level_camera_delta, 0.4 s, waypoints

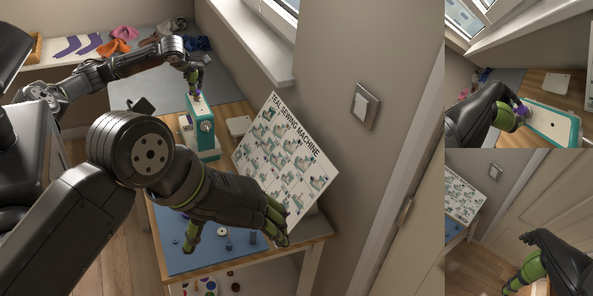R 7 419 314, 0 100 0, 96 0 29, 96, tips 15 -12 123, 21 106 124, 4 106 125, -13 107 122, -28 104 102. L -98 681 1126, 0 100 0, -40 0 -91, 10, tips 15 -29 125, 15 -64 125, 7 -44 73, -10 -41 64, -21 -39 58. Base. Camera 930, -1 64 77, 100 1 0

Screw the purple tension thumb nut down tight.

R499500500 L501500500500557500490t502478493i503519493m500500496r500500496l501499496 B500500500
